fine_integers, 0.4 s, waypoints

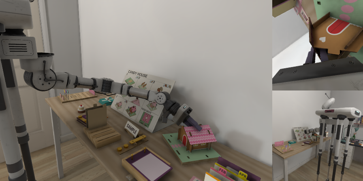R 841 -409 922, 31 -82 -48, 16 54 -82, 16. Base. Camera 239 -830 1301, 50 82 -29, 86 -51 4
84065,-40888,92152,-79,24339,-13562,1605,0,0,0

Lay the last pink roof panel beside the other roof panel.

83660,-39743,92901,-198,24327,-13398,1672,13,-35,-5
